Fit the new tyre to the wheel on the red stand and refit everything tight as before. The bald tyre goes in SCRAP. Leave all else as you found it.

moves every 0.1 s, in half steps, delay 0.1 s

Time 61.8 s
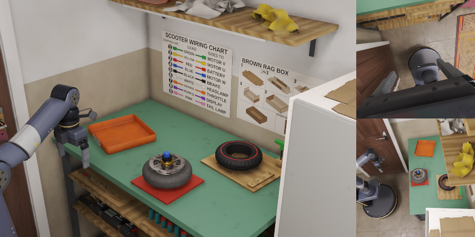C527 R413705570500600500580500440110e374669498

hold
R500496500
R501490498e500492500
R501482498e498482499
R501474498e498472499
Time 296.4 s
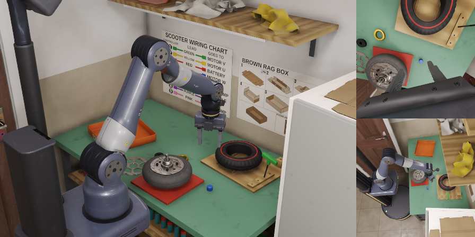C527 R525724628499600503595501470063e479614580

R378506499496548501500
R381510499497538500500
R388514497500530500500
R405518498500522503500
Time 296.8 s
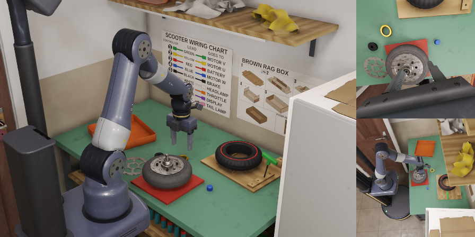C527 R499726627501600500580500440063e465608578

R435524499500514503500
R469524500
R489516500500502500500
R497506500
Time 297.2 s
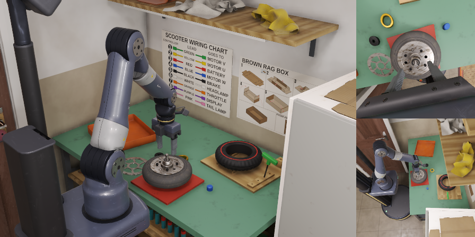C527 R487731627500600500574500433063e460607579

hold
hold
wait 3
R503500497
hold
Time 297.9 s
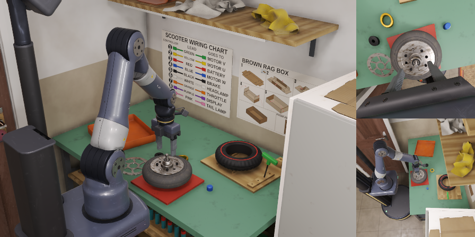C527 R487731628500600500574500433063e460607579

hold
hold
R499516499
R499534499
R500544497
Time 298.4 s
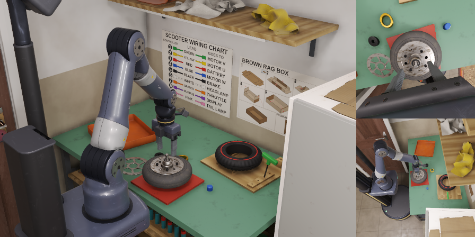C527 R487733627500600500574500433063e461608580

R500546497
R500542500
R500536500
R501524499
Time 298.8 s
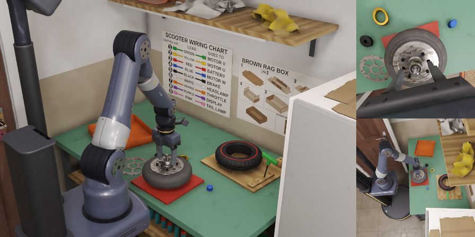C527 R487743627500600500574500433063e465612587

R500512497
hold
hold
hold
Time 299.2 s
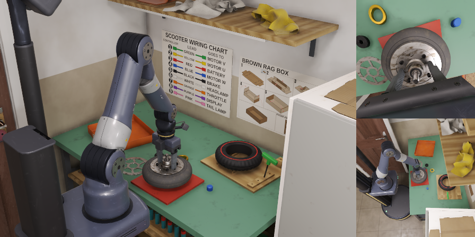C527 R487746627500600500574500433063e466614590

R501500499500500500460
R501500499500500500460
R500500497500500500460
R499498499501500501460
R499498499501500501490
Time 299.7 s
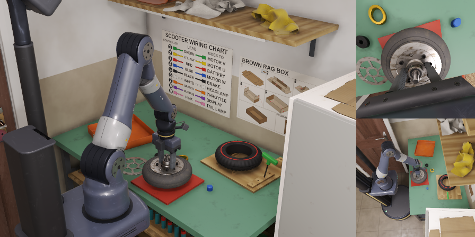C527 R487746627500600500574500433050e466614590

R499498499500500500490
R499500499500500500490
hold
hold
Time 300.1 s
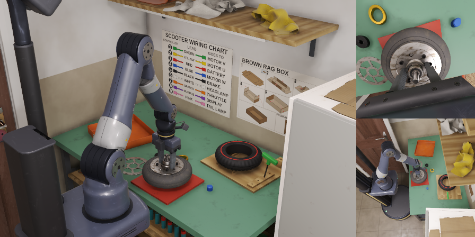C527 R487746627500600500574500433050e466614590

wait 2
R499494499
R499490499
R500484497
R500480497
hold
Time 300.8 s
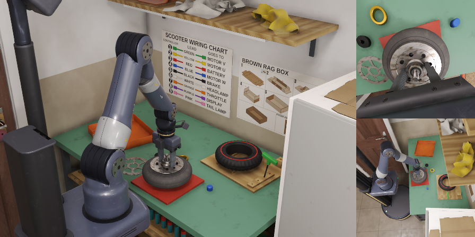C527 R487744627500600500574500433050e466613588

R499492499
hold
hold
hold
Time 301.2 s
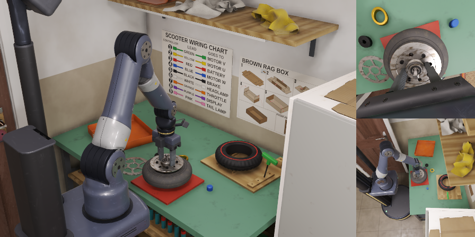C527 R487743627500600500574500433050e465612587

hold
R500480497
R500464497
R500448497
R499438499
R500426497
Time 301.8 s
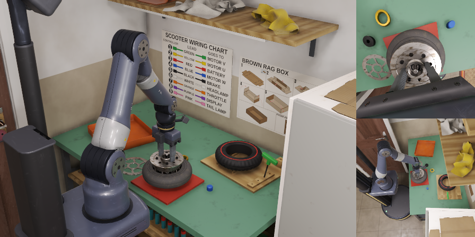C527 R487737627500600500574500433050e462609583

R503422494
R514438483
R527458465
R547480443
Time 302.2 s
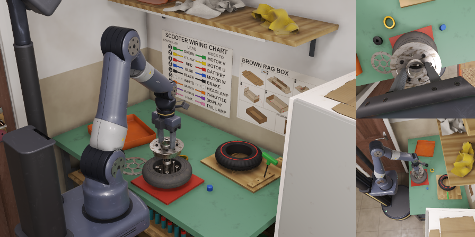C527 R488722626500600500574500433050e457604572

R562496423
R570514412
R572530410
R566550419
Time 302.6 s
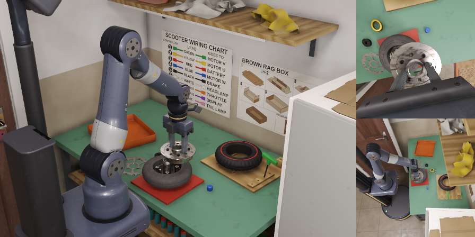C527 R500721611499600501574501433050e460603565

R562568426
R549584441
R536596454
R523600469
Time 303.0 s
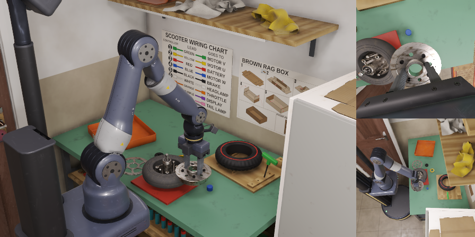C527 R513735596499600501574501433050e473607567

R513594482
R504578493
R501558499
R499538499
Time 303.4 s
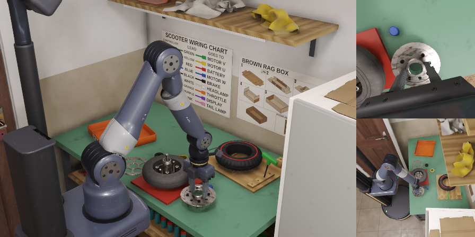C527 R517755591499600500574501433050e489618574

R499522499
hold
hold
hold
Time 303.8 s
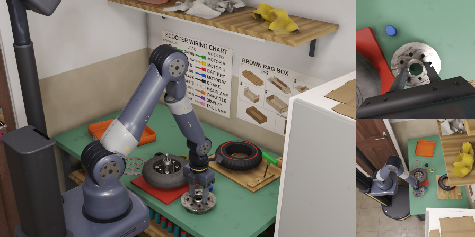C527 R517760591500600501574500433049e493621576

R499508499499500501514
R499502499
R499498499
hold
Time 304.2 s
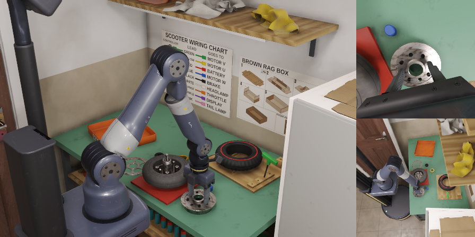C527 R517760591499600500574500433064e493621576

hold
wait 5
R499484499500500500493
R496466501
R489452511
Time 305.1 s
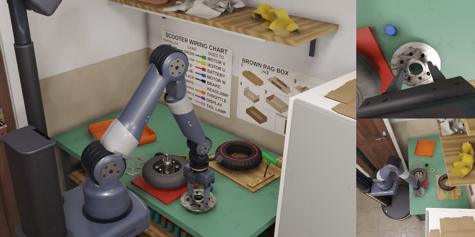C527 R517759591499600500574501433058e492620576

R480444525
R470436544500502500500
R461430558
R457430562
